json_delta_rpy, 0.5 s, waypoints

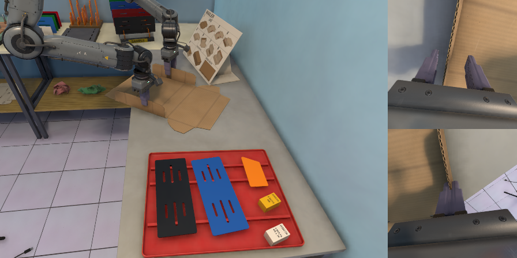R 205 -134 53, 0 0 -100, -24 -97 0, 2. L 232 175 55, 0 0 -100, -24 -97 0, 50. Base. Camera 555 -939 657, -12 74 -66, 98 20 5

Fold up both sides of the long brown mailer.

{"right": {"position": {"x": -0.4, "y": -0.6, "z": -1.9}, "rotation": {"roll": -0.1, "pitch": 0.1, "yaw": 0.0}, "grip": 0.00}, "left": {"position": {"x": 0.3, "y": 1.5, "z": -3.5}, "rotation": {"roll": 0.0, "pitch": 0.2, "yaw": -0.4}, "grip": 0.11}, "base": {"forward": 0.2, "left": -0.1, "turn_left": 0.0}}
